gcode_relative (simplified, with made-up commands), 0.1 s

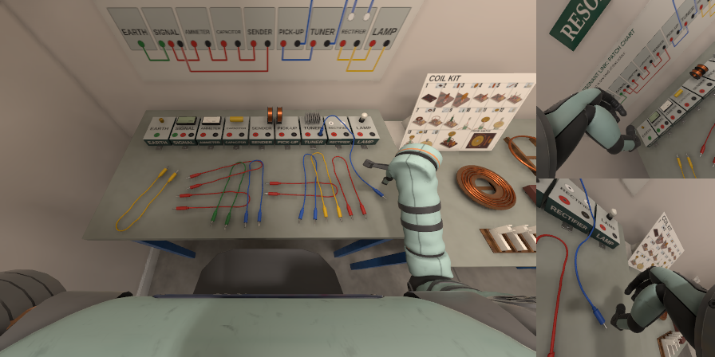R 393 -375 91, -5 -10 -99, 78 -63 2, 12, tips 14 22 90, 14 56 92, 5 37 63. L 471 302 488, 0 0 -100, -100 0 0, 11, tips 14 -22 91, 14 -56 92, 5 -37 62. Base. Head 0 55. Camera 105 0 577, 50 0 -87, 0 -100 0

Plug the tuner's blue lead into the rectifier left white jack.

T1 G91 G1 X-2.8 Y-4.4 Z-2.1 A1.7 B-1.1 C-3.4 S11.8
T2 G91 G1 X0.0 Y0.0 Z0.0 A0.0 B0.0 C0.0 S11.6
